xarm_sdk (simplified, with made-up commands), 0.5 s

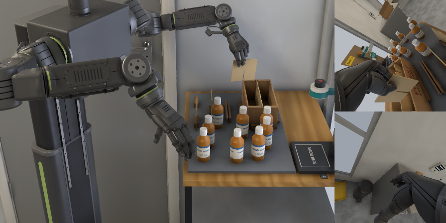R 524 -215 378, 0 0 -100, 100 0 0, 81, tips 13 -10 103, 18 89 104, 3 90 105, -11 90 102, -24 88 86. L 265 613 208, 20 16 -97, -77 63 -6, 0, tips 12 -33 104, 20 -43 105, 5 -44 105, -9 -36 47, -18 -35 42. Base. Camera 1107 -1042 1044, -51 70 -49, 82 57 -3
right.set_servo_cartesian([523.9, -214.8, 377.7, -179.8, -0.1, 90.0])
right.set_gripper_position(850)
right.move_thumb(12.5, -10.3, 103.3)
right.move_index(17.8, 89.0, 104.3)
right.move_middle(3.3, 89.6, 105.3)
right.move_ring(-10.5, 89.9, 102.2)
right.move_little(-23.7, 87.8, 85.8)
left.set_servo_cartesian([265.5, 612.8, 207.7, -176.4, 14.4, -128.2])
left.set_gripper_position(0)
left.move_thumb(12.4, -32.8, 104.2)
left.move_index(20.4, -43.3, 105.4)
left.move_middle(4.5, -44.0, 104.7)
left.move_ring(-8.8, -35.8, 47.3)
left.move_little(-18.4, -35.1, 42.3)
base.move(0.0, 0.0, 0.0)

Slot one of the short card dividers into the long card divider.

right.set_servo_cartesian([523.7, -214.5, 377.9, -179.9, -0.1, 89.9])
left.set_servo_cartesian([316.7, 643.8, 198.9, -175.5, 13.5, -147.9])
left.move_thumb(14.6, -47.2, 98.6)
left.move_index(17.6, -35.9, 102.1)
left.move_middle(4.2, -37.2, 101.9)
left.move_ring(-9.0, -36.0, 47.3)
left.move_little(-18.1, -35.1, 42.2)
